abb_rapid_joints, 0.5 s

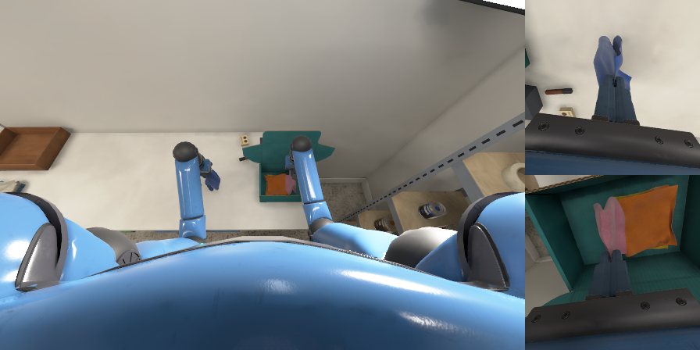R joints -10 11 96 -2 -107 9, 494 -152 155, 0 -3 -100, -1 100 -3, 3. L joints 7 2 115 1 -109 -7, 459 258 206, 14 0 -99, 0 100 1, 3. Torso joints 831. Base. Head 0 63. Camera 94 0 916, 46 0 -89, 0 -100 0
T_ROB_R: MoveAbsJ [-9.6,10.8,95.5,-1.7,-106.6,8.8], vmax, fine, tool0;
T_ROB_R: g_MoveTo 3.1;
T_ROB_L: MoveAbsJ [6.8,2.2,115.3,0.7,-109.4,-6.7], vmax, fine, tool0;
T_ROB_L: g_MoveTo 3.1;
Set_torso [830.6];
Set_base [0.0,0.0,0.0];
Set_head [0.0,62.9];

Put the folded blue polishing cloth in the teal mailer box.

T_ROB_R: MoveAbsJ [-13.3,11.1,89.9,-4.0,-102.1,12.1], vmax, fine, tool0;
T_ROB_R: g_MoveTo 0.0;
T_ROB_L: g_MoveTo 0.0;
Set_base [0.0,-0.1,0.0];
